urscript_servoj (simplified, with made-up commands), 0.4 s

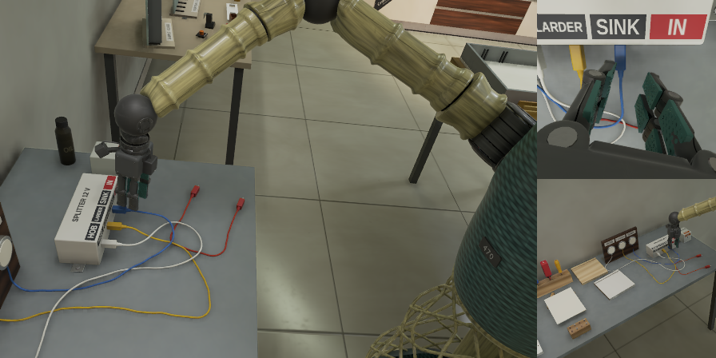R joints 119 37 35 81 119 57 53, 882 -376 85, 8 -3 -100, -45 -89 -1, 36. Torso joints 604. Camera 843 492 866, -25 -74 -63, -97 21 13
servoj([2.0767, 0.6397, 0.6025, 1.4118, 2.0772, 1.0028, 0.9223])
rq_move(172)
set_torso([0.604])

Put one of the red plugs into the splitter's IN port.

servoj([2.2782, 0.6671, 0.3733, 1.7011, 1.9167, 0.7575, 1.7026])
rq_move(165)
